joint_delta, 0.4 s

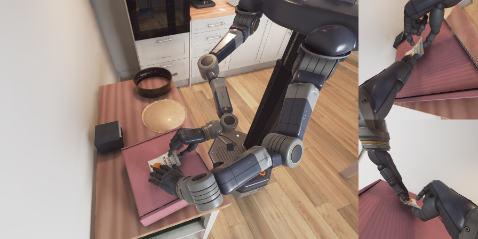R joints -33 67 -88 44 -13 -75 112, 584 245 119, 70 12 -70, 71 -9 70, 11, tips 16 28 124, 15 66 126, 7 44 74, -10 40 66, -21 39 59. L joints 40 62 -37 44 68 -86 -79, 612 357 72, 8 5 -100, -45 89 1, 31, tips 56 -104 74, 27 -143 96, 4 -155 100, -18 -145 97, -40 -123 85. Torso joints 574. Base. Camera 641 587 694, -16 -66 -74, -96 28 -4

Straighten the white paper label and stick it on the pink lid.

R500500501499501501499501t500500501i500500499m500500500r500500500l500500499 L494501493489490505500498t500500500i500501502m501501500r500501501l500500500 B500500500
